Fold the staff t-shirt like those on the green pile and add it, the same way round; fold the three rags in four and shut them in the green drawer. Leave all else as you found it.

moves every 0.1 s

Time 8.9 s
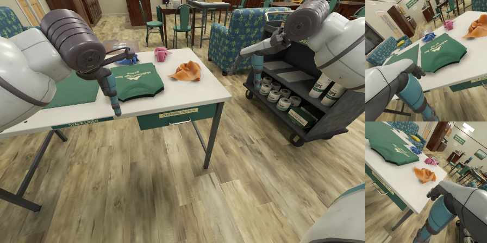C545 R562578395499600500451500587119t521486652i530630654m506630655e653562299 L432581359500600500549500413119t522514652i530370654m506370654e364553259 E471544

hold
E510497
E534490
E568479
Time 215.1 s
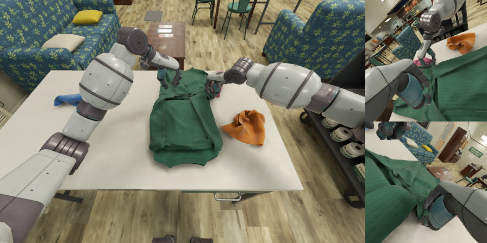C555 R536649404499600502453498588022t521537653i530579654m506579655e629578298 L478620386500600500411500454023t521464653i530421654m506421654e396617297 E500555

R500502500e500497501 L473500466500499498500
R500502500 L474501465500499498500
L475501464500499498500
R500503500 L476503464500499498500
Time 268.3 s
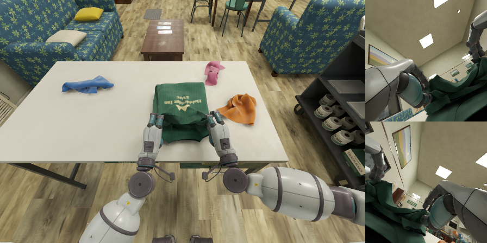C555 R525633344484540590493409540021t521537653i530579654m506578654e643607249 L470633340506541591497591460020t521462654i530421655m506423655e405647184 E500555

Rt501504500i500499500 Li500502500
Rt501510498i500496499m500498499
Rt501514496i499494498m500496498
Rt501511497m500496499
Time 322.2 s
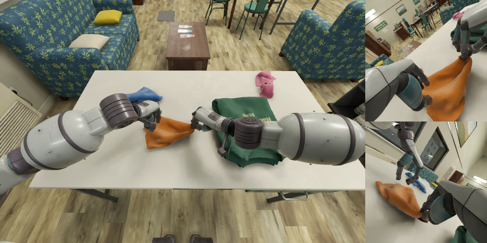C555 R510641344472591531439458568000t520549654i531563655m506562653e648572276 L462641343500600501475501403032t520468653i531416655m506417655e355607265 E500555

L501515495i499498500m500498500
L501515496t501499500i499500499
L501515498t501499500
L500514498
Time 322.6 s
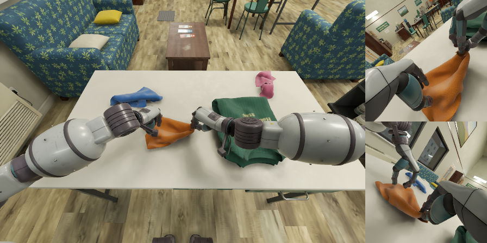C555 R510641344472591531439458568000t520549654i531563655m506562653e648572276 L463647342501600502475502403032t521468653i530416654m506416655e355610261 E500555

L500512499
L500509499
L500507500
Le499499501
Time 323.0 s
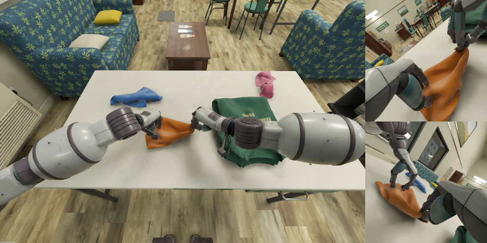C555 R510641344472591531439458568000t520549654i531563655m506562653e648572276 L463651342501600502475502403032t521468653i530415654m506416655e355611259 E500555

L500501500
hold
hold
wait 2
L500501500
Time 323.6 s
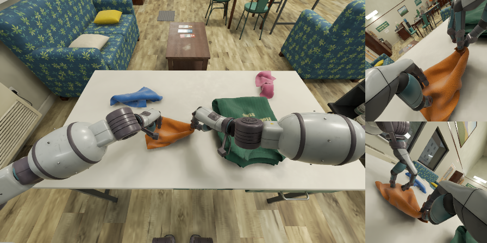C555 R510641344472591531439458568000t520549654i531563655m506562653e649571276 L463651342500600502475502403032t521468653i530415654m506416655e355610259 E500555

L500502500
L500503500
L500503500
hold
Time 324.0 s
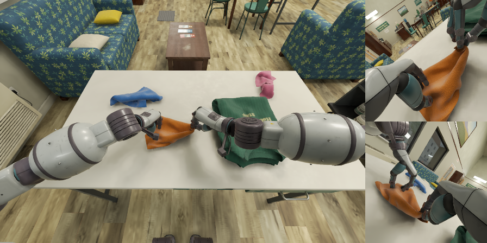C555 R510641344472591531439458568000t520549654i531563655m506562653e649571276 L463652342500600502475502403032t521468653i530415654m506416655e355610259 E500555

L500502500
L500502500
L500503500
hold
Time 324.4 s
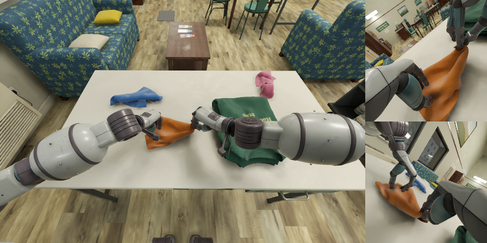C555 R510641344472591531439458568000t520549654i531563655m506562653e649571276 L463652342500600502475502403032t521468653i530415654m506416655e355611259 E500555

L500503500t500498500m500502500
L499503499t500495500i500503501m500505500
L499502498
L499501497t500495500i500504500m500505500
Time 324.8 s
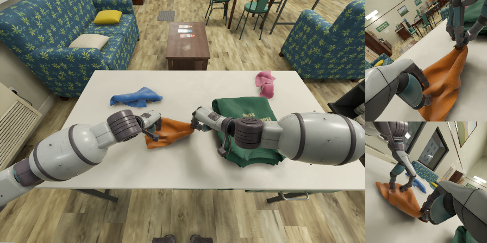C555 R510641344472591531439458568000t520549654i531563655m506562653e649571276 L462653341500600502475502403025t522464653i529418655m506420654e355611258 E500555

L499502497t500496500i500506500m500505500
L499502497t500496500i500506500m500505500
L500502497t500496500i500505500m500505500
L500502497t500496500i500506500m500505500
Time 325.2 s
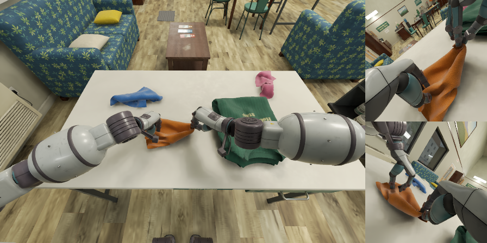C555 R510641344472591531439458568000t520549654i531563655m506562653e649571276 L462653340500600502475502403014t521460653i529424655m506426654e354611258 E500555

L499502497t500496500i500506500m500505500
L499502497t500495500i500506500m500505500
L499502497t500495500i500507499m500505500
Lt500494500i500507499m500505500
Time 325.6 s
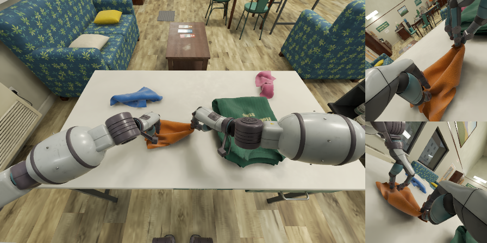C555 R510641344472591531439458568000t520549654i531563655m506562653e649571276 L462653339500600502475502403006t522457654i529430655m506431655e354610257 E500555

Lt500494500i500507500m500505500
L500502500t500498499i500507499m500501499
Li500508499
Lt500488497i500508497m501504499
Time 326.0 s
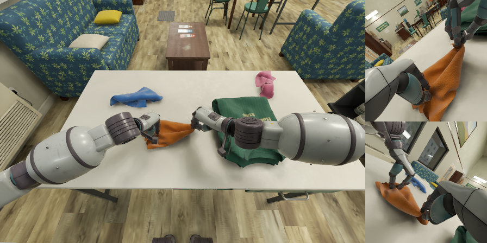C555 R510641344472591531439458568000t520550653i531563655m506561653e649571276 L462653339500600502475502403004t522457654i530435655m505432654e354610257 E500555

Lt501481495i500510496m501506498
Lt502477493i499513495m501508498
hold
hold
hold
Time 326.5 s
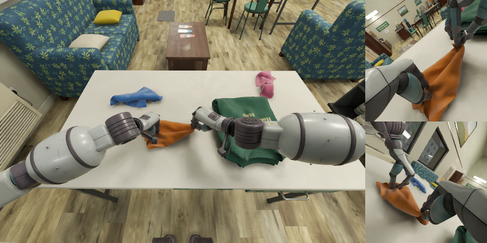C555 R510641344472591531439458568000t520550653i531563655m506561653e649571276 L462653339500600502475502403001t522455654i529434656m506434654e354610257 E500555

hold
L500496500
L500491499
L500485499
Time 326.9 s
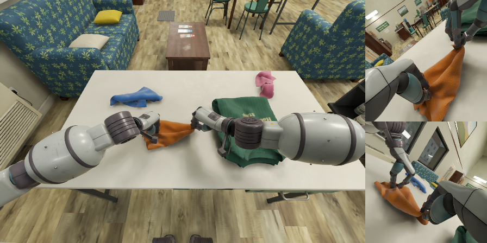C555 R510641344472591531439458568000t520550653i531563655m506561653e649571276 L462651339500600502475502403000t522455654i529434656m506435654e354610257 E500555

L500481498
L500478498
L500479498
L500480499
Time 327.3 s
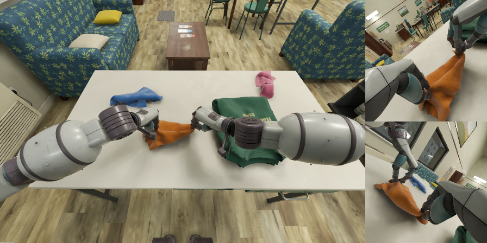C555 R510641344472591531439458568000t520550653i531563655m506561653e649571276 L462642338501600502475502403000t522455654i529434656m506435654e353608259 E500555

L500483499
L500488499
L499492500
L500495500
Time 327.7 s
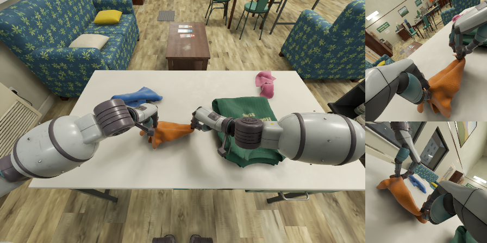C555 R510641344472591531439458568000t520550653i531563655m506561653e649571276 L462637338500600502475502403000t522455654i529434656m506435654e353607261 E500555

hold
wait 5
Lt501480494i500513495m500503498
Lt500491496i500503497m500496499
Lt500505499i500490500m499488500
